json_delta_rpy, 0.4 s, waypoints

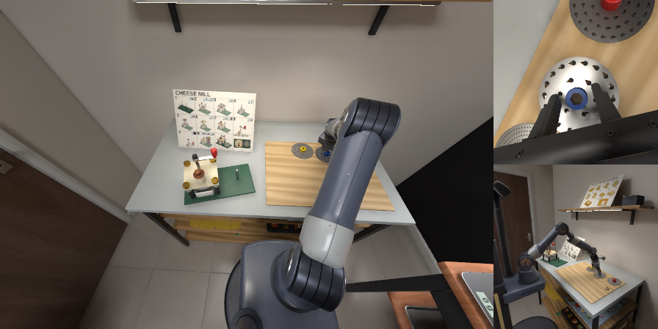R 628 -262 34, 25 -29 -93, -75 -66 1, 46. Base. Camera 17 155 680, 62 2 -79, 3 -100 0

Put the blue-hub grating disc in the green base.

{"arm": {"position": {"x": -0.2, "y": 0.0, "z": -5.1}}, "base": {"forward": 0.0, "left": 0.1, "turn_left": 0.0}}
